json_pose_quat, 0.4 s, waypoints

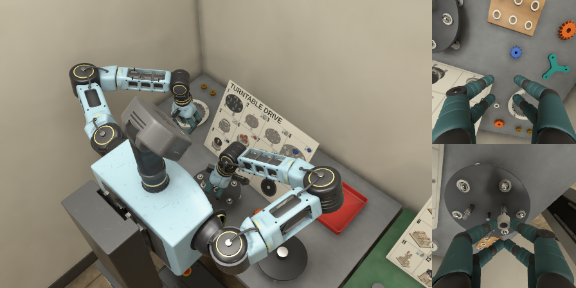R 278 51 122, -17 30 -94, -86 -50 0, 15, tips 19 -16 130, 19 15 131, -19 6 127, -19 -6 127. L 393 301 151, 0 0 -100, -26 97 0, 31, tips 18 23 131, 19 -24 131, -19 -23 131, -19 23 131. Base. Camera -205 -506 1310, 42 45 -79, 70 -71 -4
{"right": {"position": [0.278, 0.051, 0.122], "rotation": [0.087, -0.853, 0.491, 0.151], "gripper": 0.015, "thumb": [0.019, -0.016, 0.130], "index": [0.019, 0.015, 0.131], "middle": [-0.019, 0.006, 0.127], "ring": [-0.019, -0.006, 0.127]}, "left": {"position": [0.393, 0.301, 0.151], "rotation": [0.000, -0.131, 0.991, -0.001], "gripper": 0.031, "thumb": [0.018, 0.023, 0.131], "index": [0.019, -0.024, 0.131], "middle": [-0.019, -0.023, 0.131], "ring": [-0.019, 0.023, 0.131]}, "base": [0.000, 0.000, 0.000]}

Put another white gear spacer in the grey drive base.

{"right": {"position": [0.277, 0.050, 0.107], "gripper": 0.001, "thumb": [0.019, -0.006, 0.127], "index": [0.019, -0.001, 0.125], "middle": [-0.019, 0.001, 0.125], "ring": [-0.019, -0.001, 0.125]}, "left": {"position": [0.394, 0.301, 0.150], "rotation": [0.002, -0.131, 0.991, -0.003], "gripper": 0.030, "thumb": [0.018, 0.024, 0.131], "index": [0.019, -0.023, 0.131]}}
